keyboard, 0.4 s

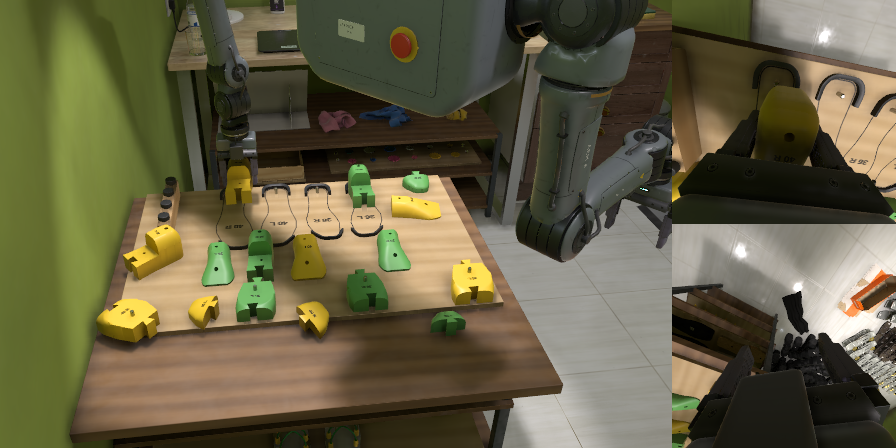R 602 730 1070, 0 100 0, 73 0 -68, 94. L -251 802 1420, 0 100 -1, 99 1 12, 65. Base. Camera 892, 0 55 83, 100 1 0

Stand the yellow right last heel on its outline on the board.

L> a18 f24 w14 x10
